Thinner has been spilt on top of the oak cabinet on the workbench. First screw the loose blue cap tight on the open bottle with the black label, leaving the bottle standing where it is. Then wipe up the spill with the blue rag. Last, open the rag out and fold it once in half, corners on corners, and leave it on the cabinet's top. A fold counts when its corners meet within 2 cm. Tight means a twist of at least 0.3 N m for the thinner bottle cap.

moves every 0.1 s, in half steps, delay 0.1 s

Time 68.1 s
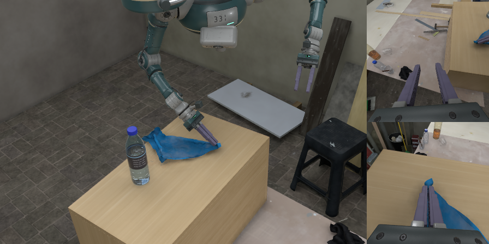C536 R512784596565564460448499415002e446721663 L595741615470564429408500539034e621670702

R550500515502482500500
R550500515502484500500
R549500513500484500500
R547498513500484498500
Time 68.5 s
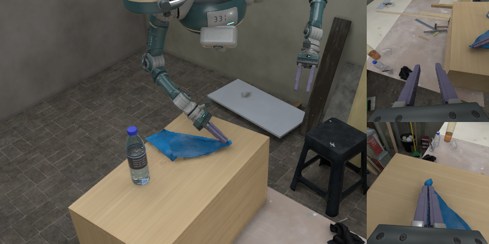C536 R522784599570564468458500409002e450722660 L595741615470564429408500539034e621670702

R548498515500484500500
R548500515500486500500
R550500515500486500500
R549498513500486500500
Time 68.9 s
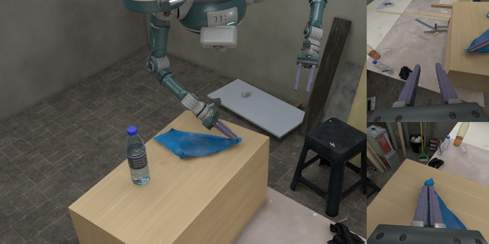C536 R532784602573564475468500405002e455723656 L595741615470564429408500539034e621670702

R549498513500486500500
R547492513500488500500
R545482512500492500500
R533456504500494500500
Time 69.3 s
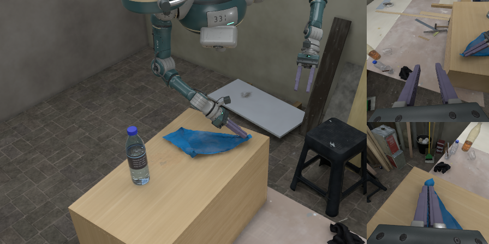C536 R542783604575564482477500403002e461724653 L595741615470564429408500539034e621670702

R522430496
R508410488
R499400486
R495396485500502500500e497498494
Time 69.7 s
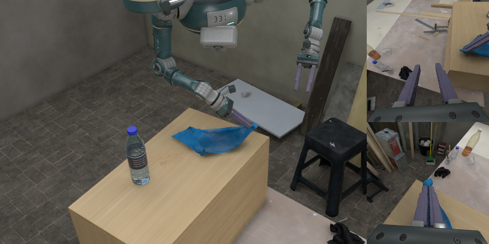C536 R546768603575564483479500402002e462724653 L595741615470564429408500539034e621670702

R491396483500504498500
R487396484
R481396483
R475396484502498500500
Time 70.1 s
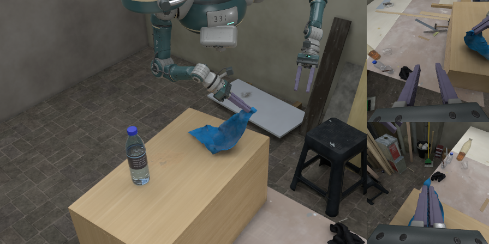C536 R543746600575564482477499403002e461723650 L595741615470564429408500539034e621670702

R469398486502494500500
R464398484500490500500e497478440
R462398485500490500500
R462400485500490500500
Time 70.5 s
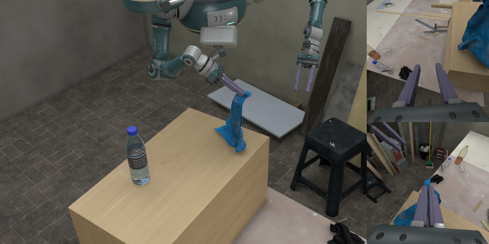C536 R536725597575564485481500402002e459720640 L595741615470564429408500539034e621670702

R462404485500492500500
R471424487500494500500
R480450494e482468461
R491476496e481480477
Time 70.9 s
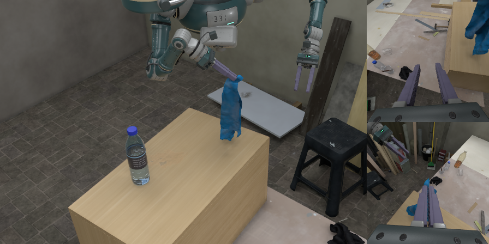C536 R529707594576564488485499401002e458713627 L595741615470564429408500539034e621670702

R498492498
hold
R500500500
hold
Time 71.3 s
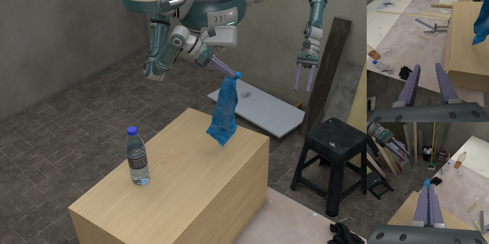C536 R529705594576564489486500401002e456710624 L595741615470564429408500539034e621670702

hold
hold
hold
hold
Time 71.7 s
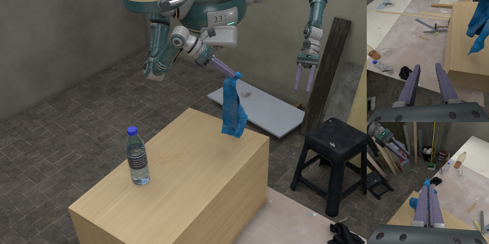C536 R529705594576564489486500401002e456710624 L595741615470564429408500539034e621670702

hold
hold
hold
hold
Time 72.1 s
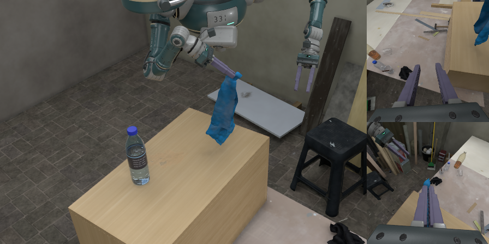C536 R529706594576564489486500401002e456710624 L595741615470564429408500539034e621670702

hold
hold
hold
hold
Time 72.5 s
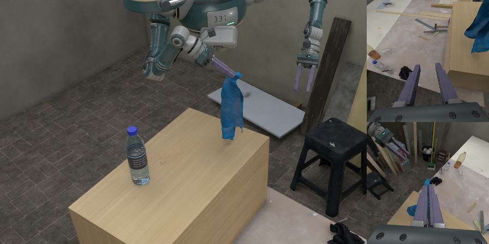C536 R529706594576564489486500401002e456710624 L595741615470564429408500539034e621670702

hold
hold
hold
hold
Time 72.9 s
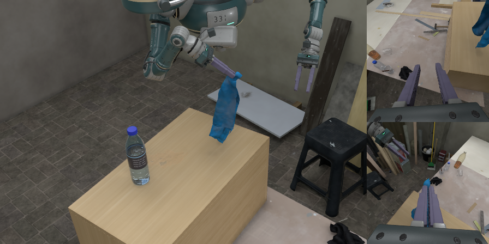C536 R529705594576564489486500401002e456710624 L595741615470564429408500539034e621670702

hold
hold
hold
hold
